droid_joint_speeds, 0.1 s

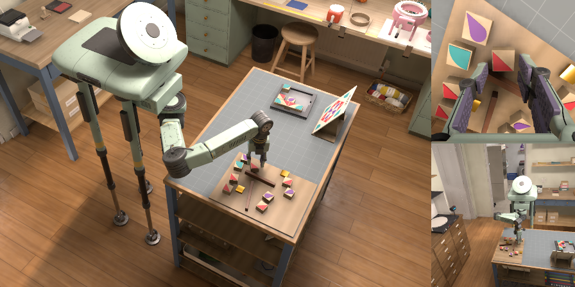R joints 59 105 -72 113 -69 100 -62, 645 7 69, 0 0 -100, 86 51 0, 44. Torso joints 580. Base. Camera 1000 -1073 1455, -30 59 -75, 88 48 2

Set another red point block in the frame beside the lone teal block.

[0.01, -0.08, -0.10, 0.09, -0.10, -0.08, 0.03, 0.64, 0.000, 0.000, 0.000, 0.00]
